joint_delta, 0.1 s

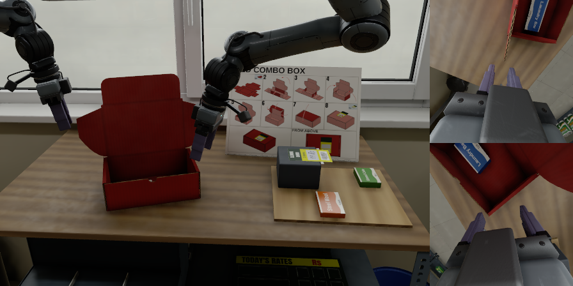R joints 22 46 -64 110 -57 -38 60, 300 -140 125, 5 26 -96, 90 -44 -7, 79. L joints 43 49 -67 103 -73 -25 45, 399 212 190, 2 -18 -98, -100 -6 0, 30. Torso joints 660. Base. Camera -638 -26 561, 90 -15 -41, -16 -99 -1

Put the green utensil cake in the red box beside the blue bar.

R466585526523535527557500 L500500500500500500500500 B500500500
